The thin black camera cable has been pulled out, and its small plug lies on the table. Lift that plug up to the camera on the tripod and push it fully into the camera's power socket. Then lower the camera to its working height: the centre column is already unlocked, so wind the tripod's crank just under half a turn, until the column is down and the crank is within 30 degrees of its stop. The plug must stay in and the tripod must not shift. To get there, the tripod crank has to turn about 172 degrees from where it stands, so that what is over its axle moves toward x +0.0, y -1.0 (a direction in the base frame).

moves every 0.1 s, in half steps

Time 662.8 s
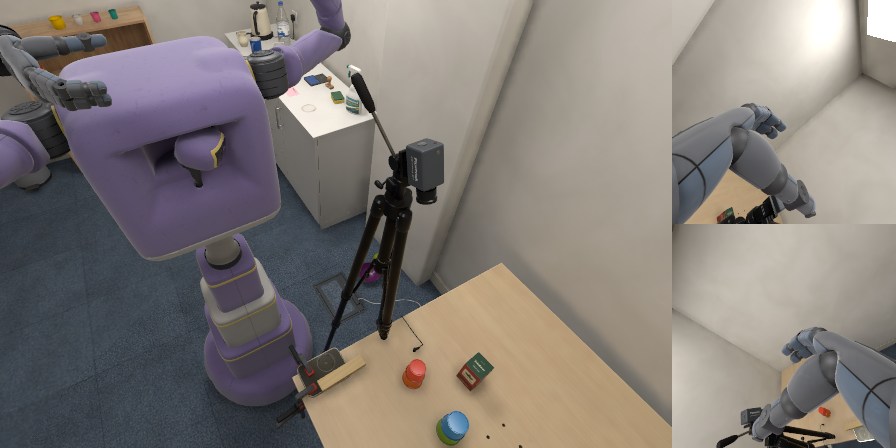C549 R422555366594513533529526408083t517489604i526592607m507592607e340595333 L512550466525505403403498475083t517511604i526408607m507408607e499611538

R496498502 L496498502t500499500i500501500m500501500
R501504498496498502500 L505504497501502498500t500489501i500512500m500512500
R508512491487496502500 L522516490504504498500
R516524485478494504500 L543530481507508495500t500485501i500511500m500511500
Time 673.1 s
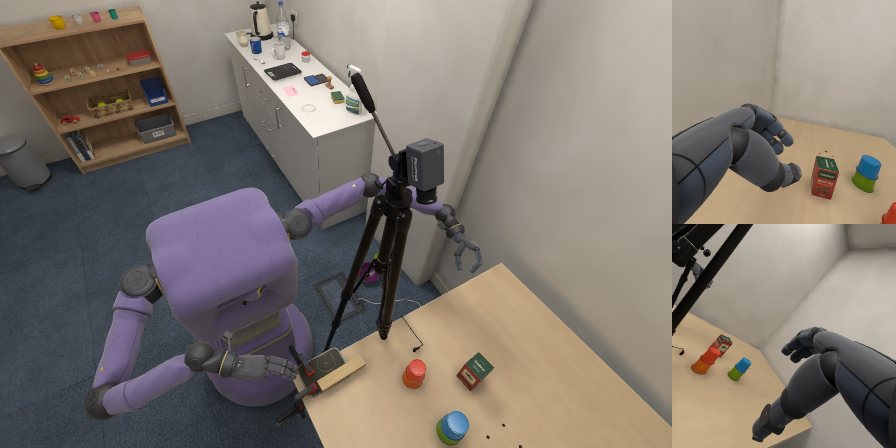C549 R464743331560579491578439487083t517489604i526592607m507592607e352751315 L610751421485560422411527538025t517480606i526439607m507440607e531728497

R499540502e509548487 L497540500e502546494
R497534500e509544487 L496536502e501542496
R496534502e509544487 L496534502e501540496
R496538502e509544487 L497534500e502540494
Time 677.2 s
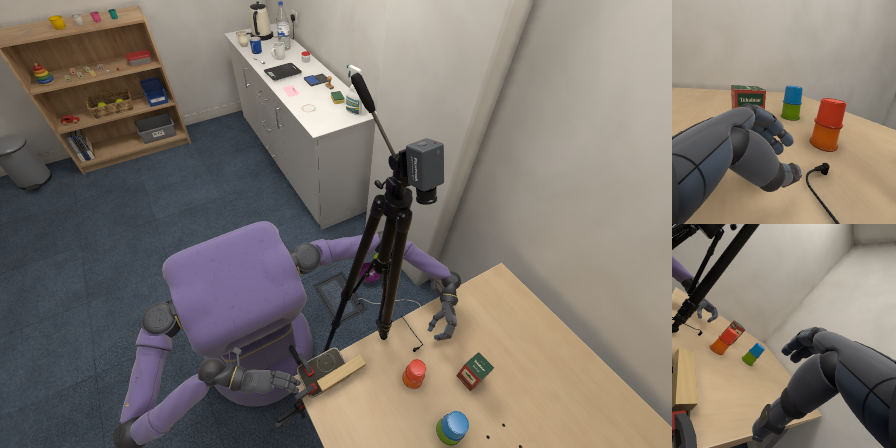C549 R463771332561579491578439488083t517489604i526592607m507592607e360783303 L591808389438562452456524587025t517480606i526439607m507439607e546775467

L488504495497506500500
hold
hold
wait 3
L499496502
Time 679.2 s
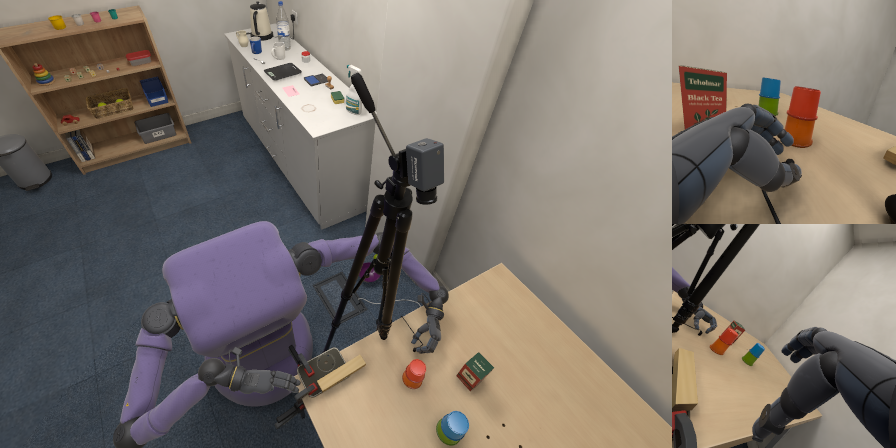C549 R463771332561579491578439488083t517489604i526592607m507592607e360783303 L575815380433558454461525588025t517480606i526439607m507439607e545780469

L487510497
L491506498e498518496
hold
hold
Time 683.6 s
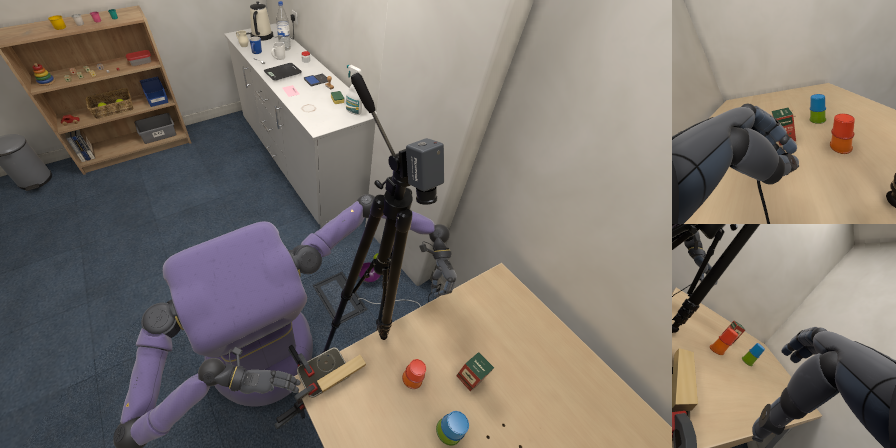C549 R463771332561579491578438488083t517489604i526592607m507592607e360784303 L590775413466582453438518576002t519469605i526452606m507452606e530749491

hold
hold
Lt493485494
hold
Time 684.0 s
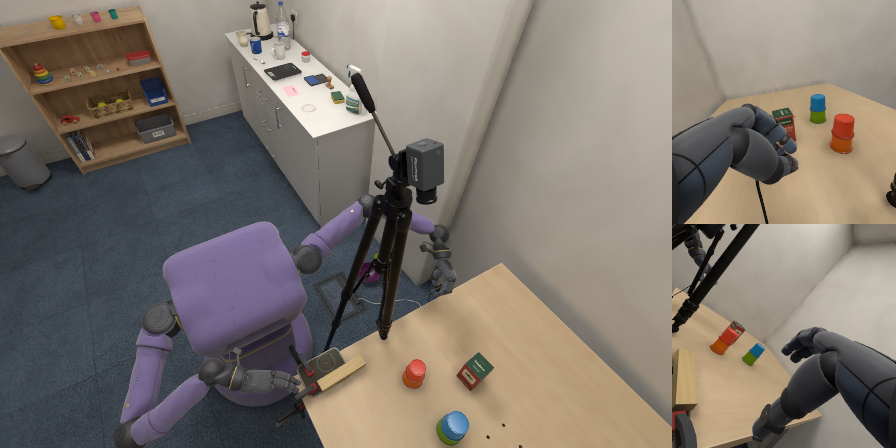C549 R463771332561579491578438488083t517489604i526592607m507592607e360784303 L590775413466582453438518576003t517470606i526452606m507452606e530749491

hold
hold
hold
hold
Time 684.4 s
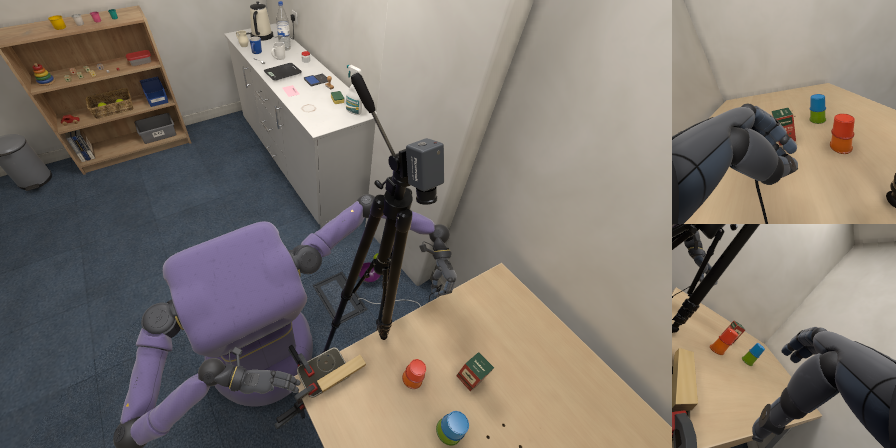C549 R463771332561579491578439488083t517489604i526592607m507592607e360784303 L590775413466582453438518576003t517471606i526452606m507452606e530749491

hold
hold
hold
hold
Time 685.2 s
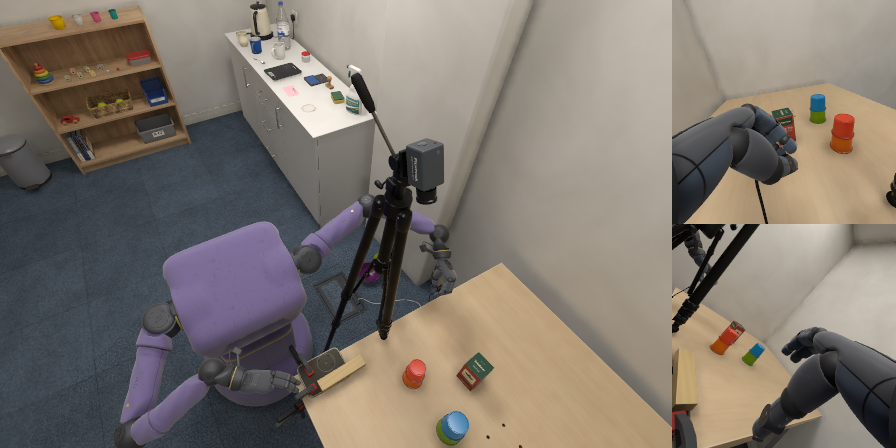C549 R463771332561579491578438488083t517489604i526592607m507592607e360784303 L590775413466582453438518576003t517471606i526452606m507452606e530749491

hold
hold
hold
hold
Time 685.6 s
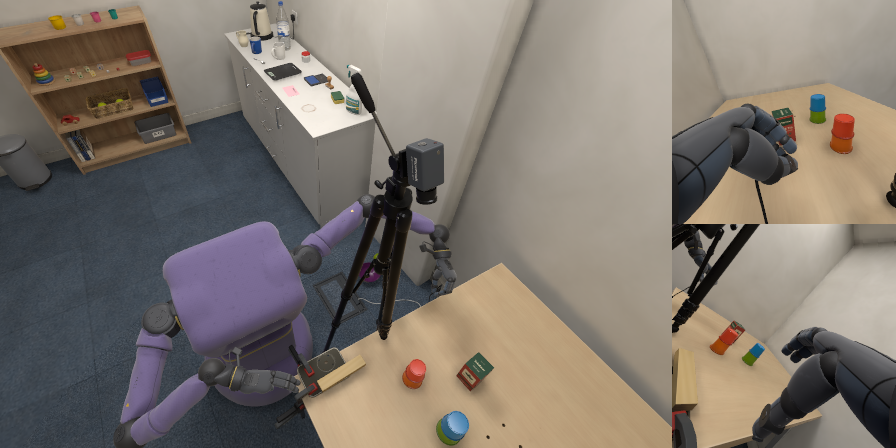C549 R463771332561579491578438488083t517489604i526592607m507592607e360784303 L590775413466582453438518576003t517471606i526452606m507452606e530749491

hold
hold
Lt496484494m500505498
hold
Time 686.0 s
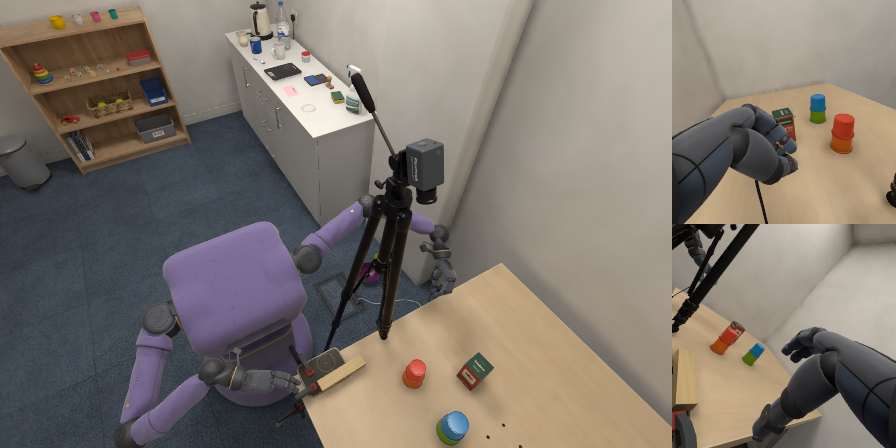C549 R463771332561579491578438488083t517489604i526592607m507592607e360784303 L590775413466582453438518576003t517470606i526452606m507452607e530749491

hold
hold
hold
hold
hold
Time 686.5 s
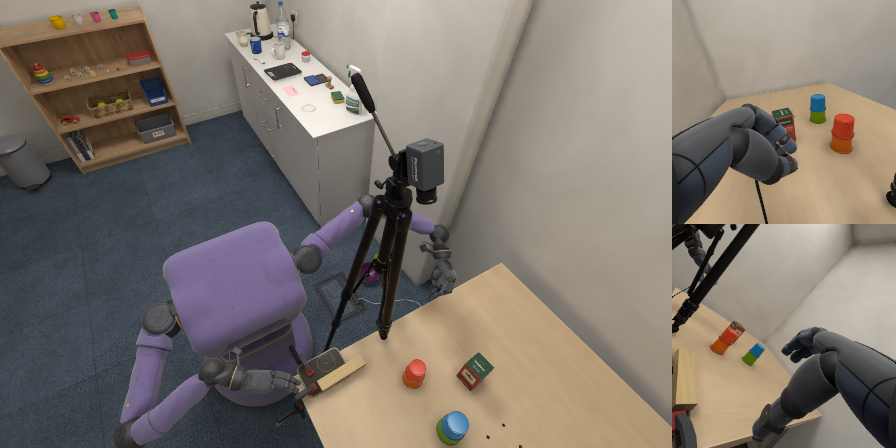C549 R463771332561579491578438488083t517489604i526592607m507592607e360784303 L590775413466582453438518576003t517470606i526452607m507452607e530749491

L499494502
R497492503e497494503 L497490503e506502500
R497482503e495484506 L496482502e506500502
R495472503498500499500e494478510 L495472503498500499500e506496502
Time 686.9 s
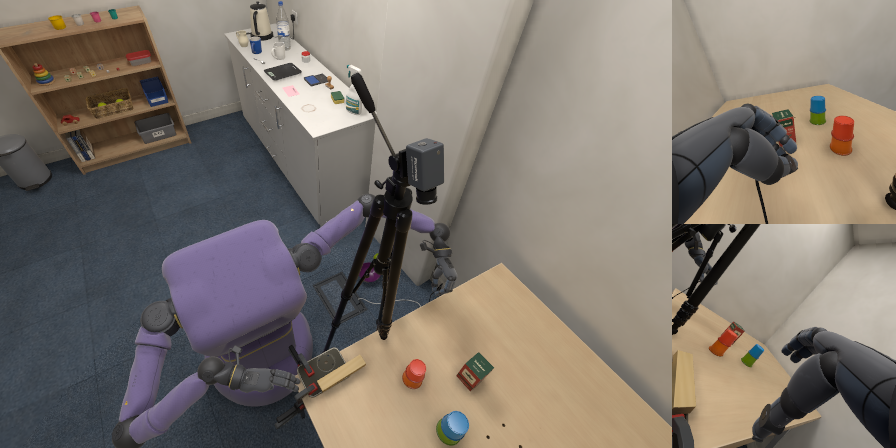C549 R463769332561579491578438488083t517489604i526592607m507592607e359782304 L590773413466582453438518576003t517470606i526452607m507452607e530749492

R496468502e492472512 L496466502e506490502
R497462500e490462515 L496462502e507482501
R496456502e488454516 L496456502e507478501
R496450502e491450516 L497448503e508476499
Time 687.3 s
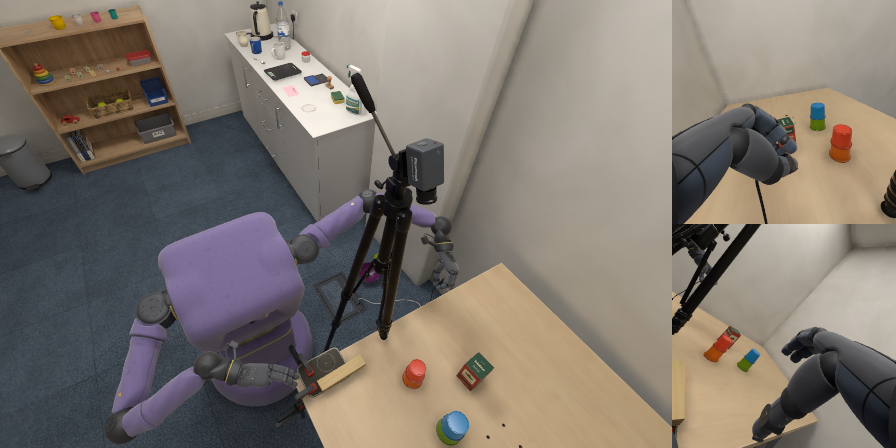C549 R463760333561579491578438488083t517489604i526592607m507592607e357773307 L590764413466581453438518576003t517470606i526452607m507452607e531745493

R497444500e493448515 L499442502e508476497
R497450500e493452515 L497450500e507476498
R497456503498500499500e491458516 L496456502e506474500
R496458502e491458516 L496456502e507474498
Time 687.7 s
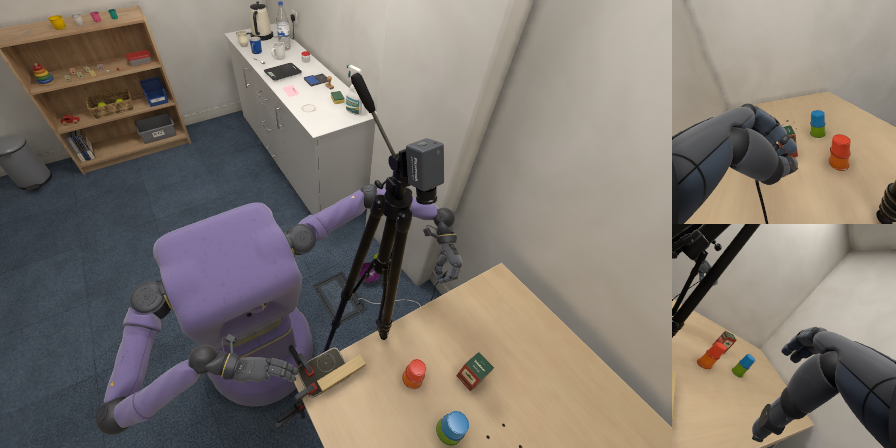C549 R463751333561578490578438488083t517489604i526592607m507592607e355762310 L590755414466582453438518576003t517470606i526452607m507452607e532739494

R497454500e493454515 L497452500e505474497
R497458500e493456515 L497458500e505474497
R497458500e493456515 L497458500e505474497
R496454502e494454513 L496454502e505474497
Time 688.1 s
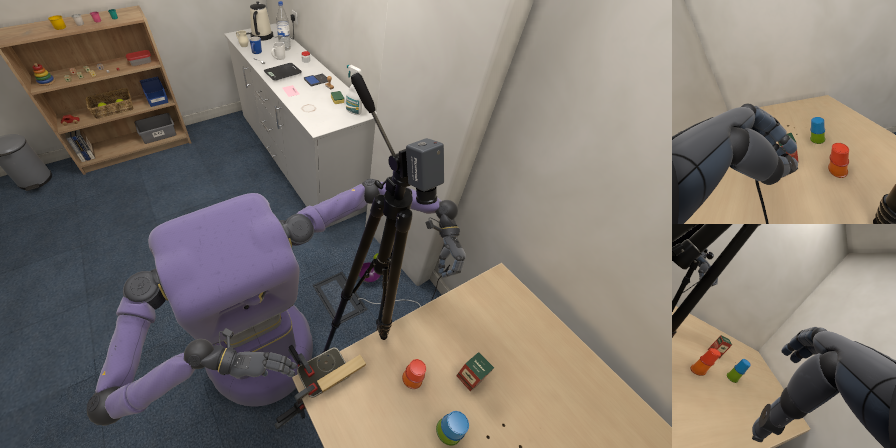C549 R463740333561578490577438489083t517489604i526592607m507592607e354752313 L590744413466581453438518576003t517470606i526452607m507452607e532732494

R497456500e494458513 L496456502e505478494
R497460500e495460515 L497460500500500497500e505476494
R497456500e495456515 L497454500e505474494
R497458500e494456513 L496456502e504472493
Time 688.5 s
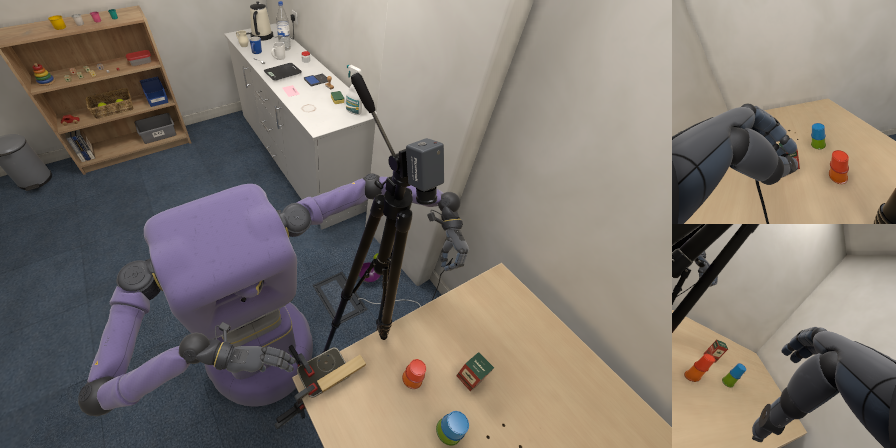C549 R463731333561578490578438489083t517489604i526592607m507592607e352742316 L590735414467582453438519576003t517470606i526452607m507452607e533726494

R496456502e497456513 L496456499500500500500e505474491
R497458500e497456513 L497458500e506474490
R497456500e497454513 L497454500e504474490
R497458500e498456511 L496456502e504474490
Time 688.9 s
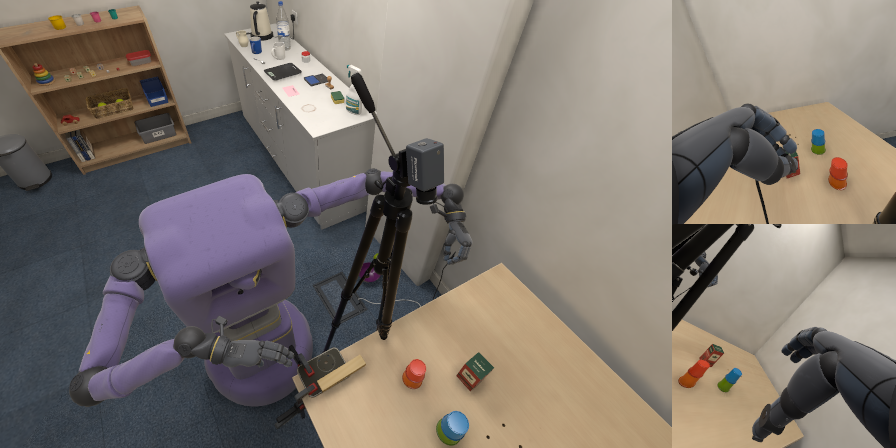C549 R463722332561578490578438489083t517489604i526592607m507592607e351732319 L590726413467582453438519576003t517470606i526452607m507452607e533719493

R497460500e498460511 L496458502e504476490
R497460500e498460511 L497460500e504474490
R496458502e498456511 L497460500e504472490
R496456502e498456511 L494456500e502472489
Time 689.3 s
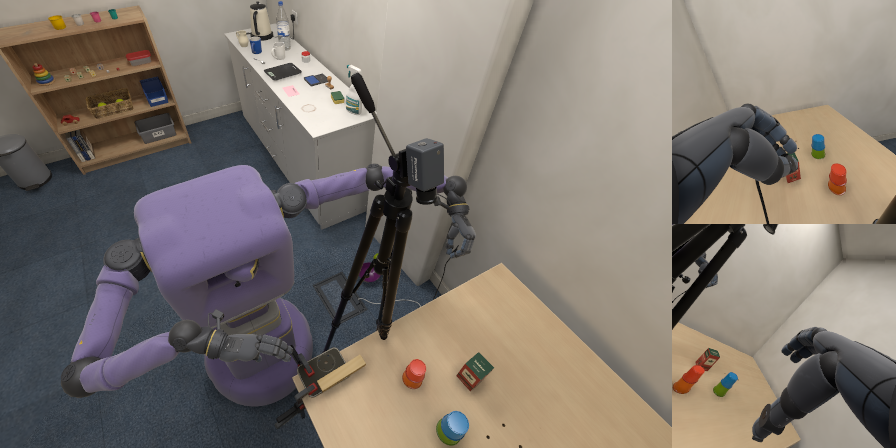C549 R463713332561578490578438489083t517489604i526592607m507592607e350722321 L590718413467582453438519576003t517470606i526452607m507452607e534713491

R497458500e498456511 L496456502e502470489
R497456500e499452510 L497454500e503468487
R497458500e501456508 L497456500e503470487
R497460500e501460508 L496460499e503472487
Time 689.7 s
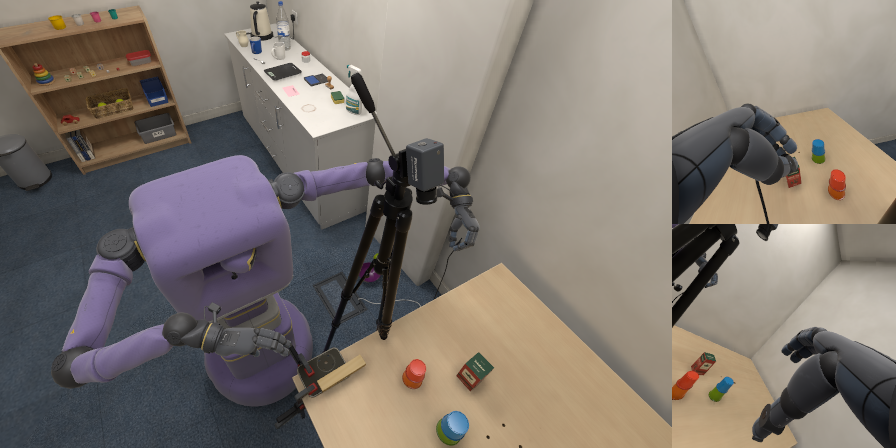C549 R463704332561578490578438489083t517489604i526592607m507592607e349712324 L590709413467582453438519576003t517470606i526452607m507452607e534706490

R497460500e501460508 L497460500e502472489
R497462500502500501500e501462508 L496462502e502472489
R497460500e501460508 L496458502e501470487
R497456500e498456509 L496456499502500501500e502466486
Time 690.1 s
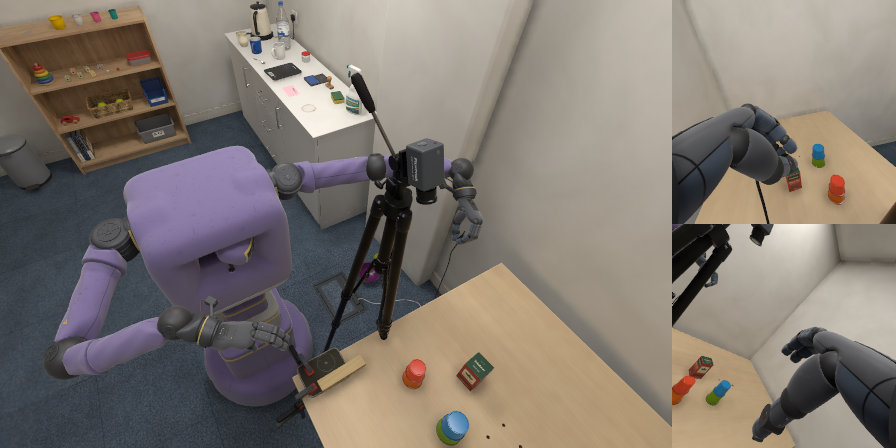C549 R463696332561579491578439488083t517489604i526592607m507592607e349703326 L590700413466582453438518576003t517470606i526452607m507452607e534699489

R496460499e496458507 L496460499e501466487
R496466499e496462507 L497464500e501470490
R497474500e496470507 L496472502e499476492
R497480500e499478504 L496480502e499486492
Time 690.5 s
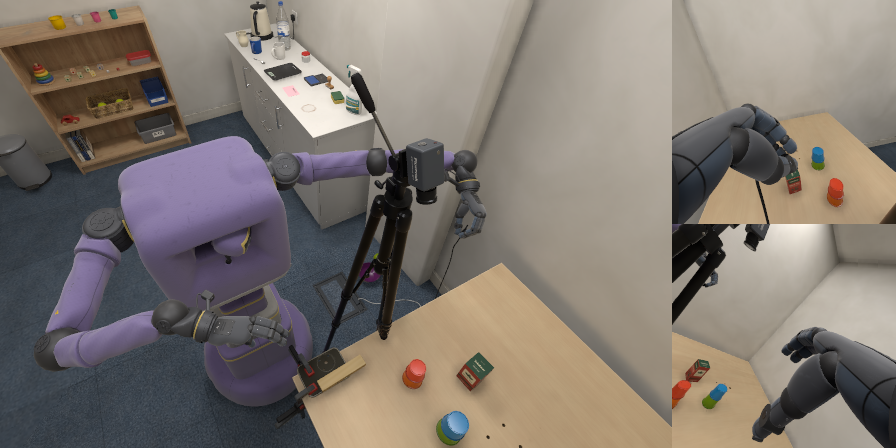C549 R464690332561579491578439488083t517489604i526592607m507592607e348695327 L590694413466582453438518576003t517470606i526452607m507452607e534692487

Re499488502 L497488500
R497496500
hold
hold
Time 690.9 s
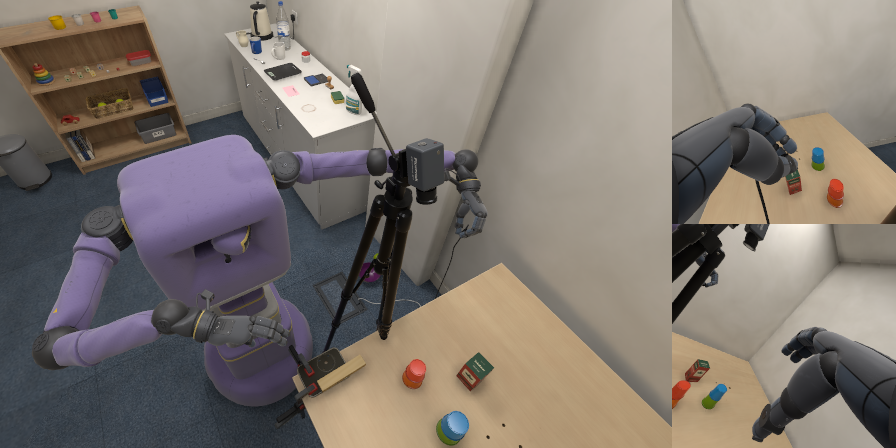C549 R464690332560579491578439488083t517489604i526592607m507592607e348693327 L591693412466582453438518576003t517470606i526452607m507452607e534691486

hold
hold
R496494502
R496490502e502496501 L496490502e501502493
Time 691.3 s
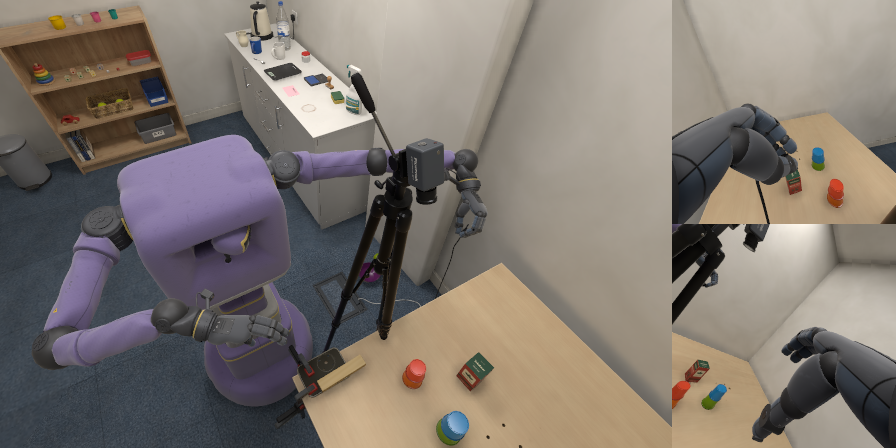C549 R464689332561579491578439488083t517489604i526592607m507592607e348693327 L590693413466582453438518576003t517470606i526452607m507452607e534691486

R496482502e500488503 L496482502e501496490
R496476502e500478503 L495474503e501486490
R496468502e499470504 L493466502e501478490
R496462502e500464506 L494460500e501474487
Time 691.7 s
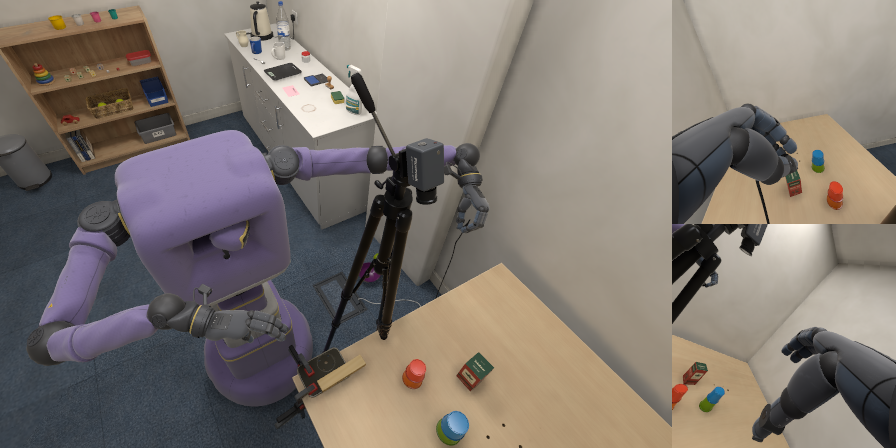C549 R463683332561579490578439488083t517489604i526592607m507592607e348688328 L590687413466582453437518576003t517470606i526452607m507452607e534688485

R496456502e500458506 L496454502e500468484
R496450502e500454506 L496450502e500464484
R497448500e502452504 L496448502e501460487
R496458502e502460504 L496458502e499466489
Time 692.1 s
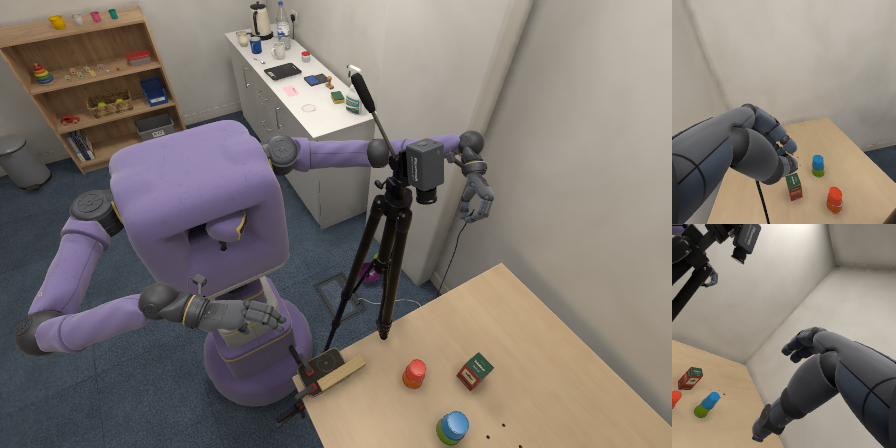C549 R463673332561579490578439488083t517489604i526592607m507592607e348678329 L590677413466582453437518576003t517470606i526452607m507452607e534680483

R496460502e502462504 L496460499e499468489
R497460500e502462504 L496458499e501466490
R497466500e500466503 L496464502e498470493
R496468502e500470503 L496466502e498470493
